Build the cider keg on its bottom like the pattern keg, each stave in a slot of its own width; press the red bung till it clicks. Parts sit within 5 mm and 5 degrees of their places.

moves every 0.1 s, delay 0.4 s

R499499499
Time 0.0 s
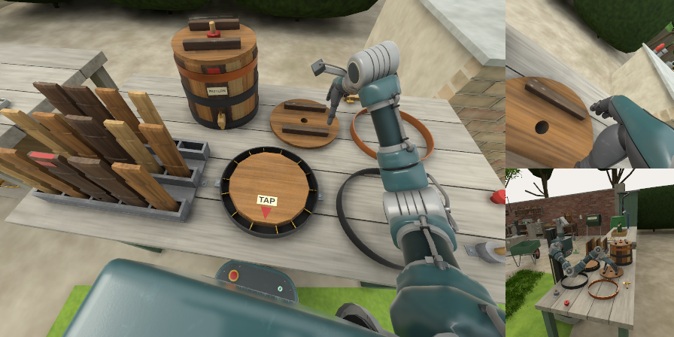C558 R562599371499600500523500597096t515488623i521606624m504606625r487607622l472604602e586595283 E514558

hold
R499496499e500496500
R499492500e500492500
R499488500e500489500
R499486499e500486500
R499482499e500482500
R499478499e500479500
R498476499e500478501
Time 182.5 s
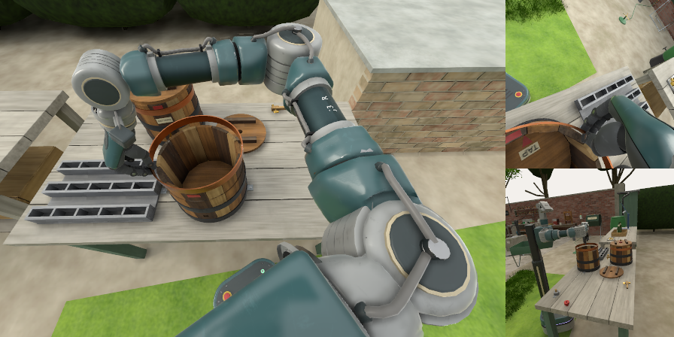C559 R434598311527595518419532451000t516542624i524553625m506554624r490543556l478542551e517546339 E469558

hold
hold
R499499498500500499500t506544470i495479488m498478485
R499498499t501517493i498492497m500492496
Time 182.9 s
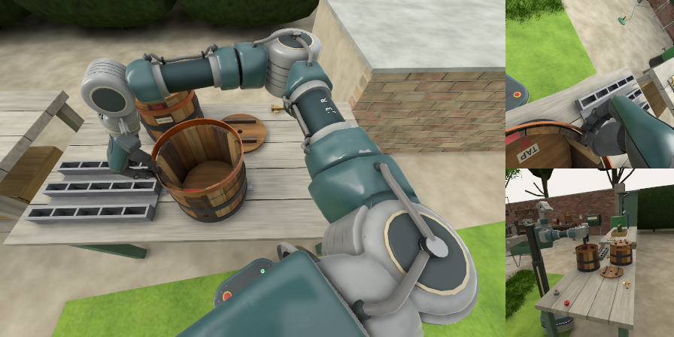C559 R434601311526595518419532451000t516542624i524553625m506554624r490543556l478542551e518548339 E469558

R500497499501500499500t500499500i500501500m500501500
Rt500499500i500501500
R499497497t500501499i500502500m499502500
R499494499t500497499i500503500m500504500r500500501l500500501
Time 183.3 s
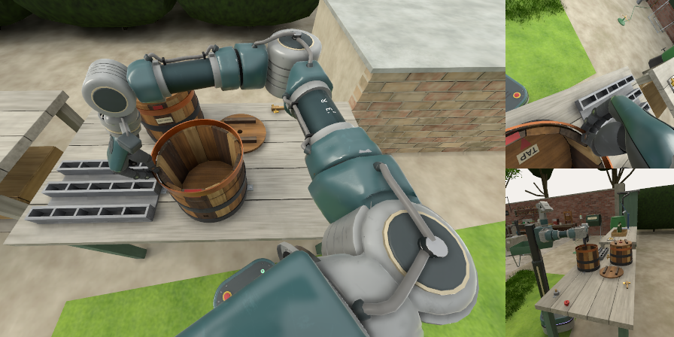C559 R434601311526595518419531451000t516542624i524553625m506554624r490543556l478542551e518548339 E469558

R501483503500503499500t500490500i500509500m500510500r500497503l500498504
R503471511500507500500t499485501i500514501m501514501r500498506l500499503e507484500
R509473531500519501500t499482501i500518501m500518501r500499504l501498505e520485502
R514482552499530501500t500485500i500515500m500514500r500500503l501500503e530491503
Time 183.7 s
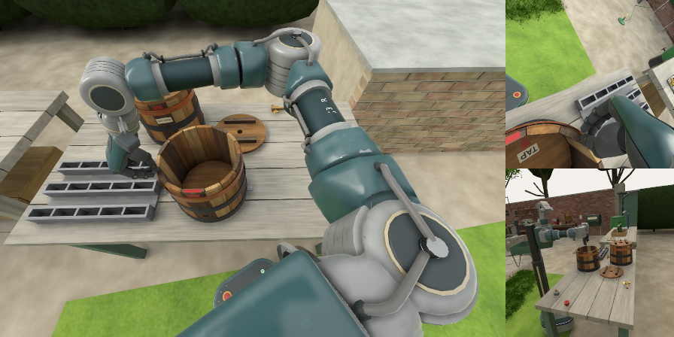C558 R434600311526595518419532451000t516540624i524555625m506556625r490543556l478542551e518548339 E469558

R519492564499536501500i500508500m500507500r500500502l500500503e533495502
R520497565500536501500r500500502l500500502
R521502563500536502500r500500502
R522505561501535502500r500500502l500500501
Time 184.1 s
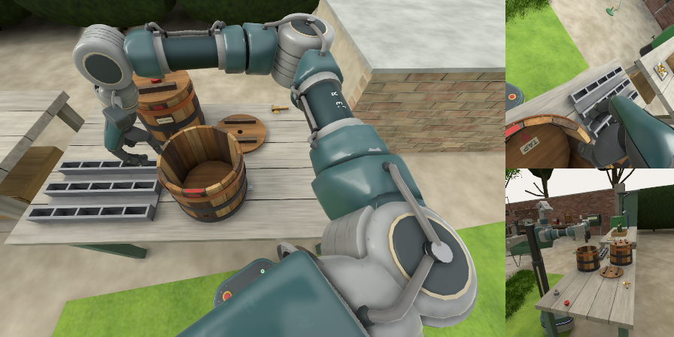C558 R437591320528595513411531467033t515524625i524572626m506573625r490541561l478540556e522543340 E469558

R524512560501533501500r500500502l500500501
R525517559501532501500r500500502e516506500
R527524555501531502500e515507500
R529529551502530502500
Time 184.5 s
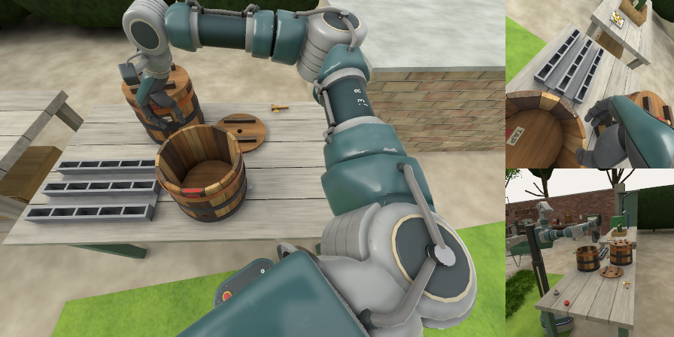C559 R445589347528596496406529516044t515517624i524577626m506577625r490541564l478540558e534541340 E469558

R530535547502529501500l501499501
R530538545502528501500
R530540543502528501500
R531540542502528501500
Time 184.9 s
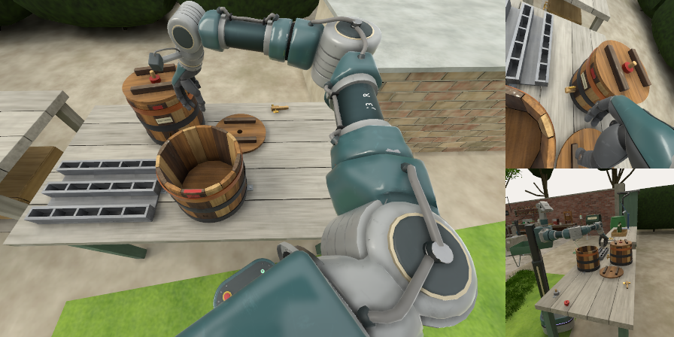C559 R454596368523596485419527552045t515517624i524577626m506577625r490541566l478540559e542544340 E469558

R531541540502527501500e496516501
R531541539502527501500e493515500
R531540538502526500500
R529539534502524500500
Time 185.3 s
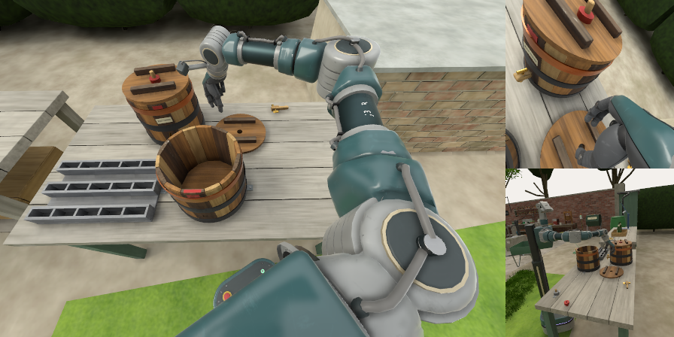C559 R467614390512597478452525584045t515517624i524577626m506577625r490541566l479539560e546551339 E469558

R519537523502516500500
R509531510502508500500
R502518502
hold
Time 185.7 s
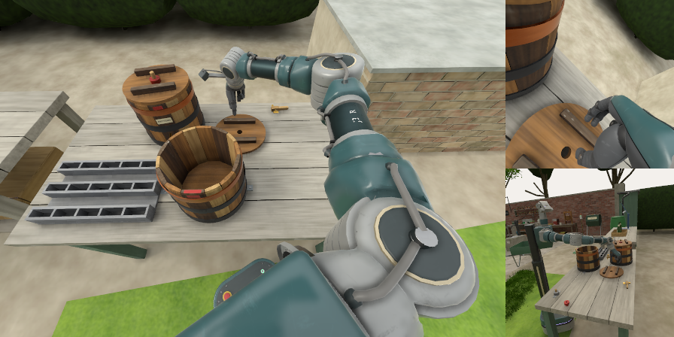C559 R478629406504597477482523596045t515517624i524577626m506577625r490541566l479539560e543558339 E469558

hold
hold
hold
hold
